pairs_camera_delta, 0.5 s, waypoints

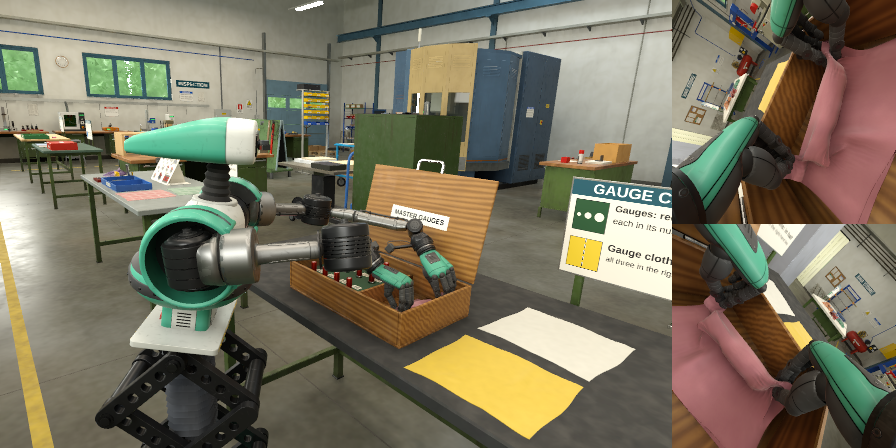R 180 237 1142, 12 99 8, 92 -8 -39, 0, tips 16 33 124, 21 47 125, 7 45 125, -13 47 122, -27 49 109. L 311 219 1256, 28 94 19, -20 -14 97, 0, tips 14 -39 122, 22 -45 124, 3 -46 125, -13 -47 122, -28 -49 110. Base. Camera 573, 3 -97 -25

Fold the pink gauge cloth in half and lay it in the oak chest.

R: position x=-12 y=+17 z=+18 rotation rx=+5.0 ry=-2.1 rz=+4.0 thumb thumb_x=+2 thumb_y=+25 thumb_z=-10 index index_x=-2 index_y=-16 index_z=-7 middle middle_x=-1 middle_y=-6 middle_z=-3 ring ring_x=+0 ring_y=+1 ring_z=+0 little little_x=+0 little_y=+0 little_z=+0 | L: position x=-8 y=+12 z=+13 rotation rx=+4.1 ry=-3.2 rz=+3.9 thumb thumb_x=+4 thumb_y=-20 thumb_z=-9 index index_x=-3 index_y=+13 index_z=-6 middle middle_x=+3 middle_y=+7 middle_z=-4 ring ring_x=+0 ring_y=+0 ring_z=+0 little little_x=+0 little_y=+0 little_z=+0 | base forward=+0 left=+0 turn_left=+0.0
